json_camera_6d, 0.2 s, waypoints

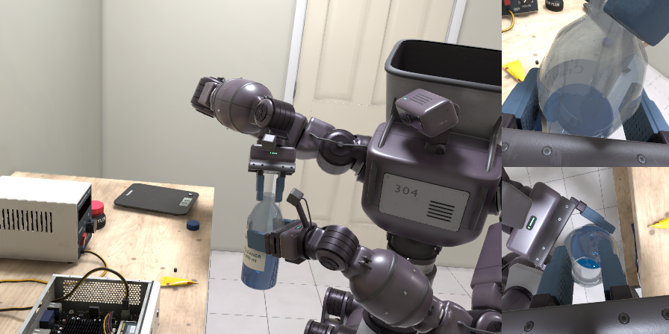R 39 60 1007, -8 99 -15, -99 -9 -6, 29. L 33 143 1038, -77 -8 63, 63 -20 75, 79. Camera 1516, 10 -94 -34
{"right": {"position": [0.039, 0.060, 1.007], "rotation": [0.075, -0.144, -0.987, -0.994, -0.086, -0.063], "gripper": 0.029}, "left": {"position": [0.033, 0.143, 1.038], "rotation": [-0.064, -0.976, -0.206, 0.632, -0.200, 0.749], "gripper": 0.079}}

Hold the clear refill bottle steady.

{"right": {"position": [0.039, 0.059, 1.007], "rotation": [0.074, -0.142, -0.987, -0.995, -0.083, -0.062], "gripper": 0.027}, "left": {"position": [0.033, 0.143, 1.038], "rotation": [-0.064, -0.976, -0.207, 0.631, -0.201, 0.749], "gripper": 0.084}}
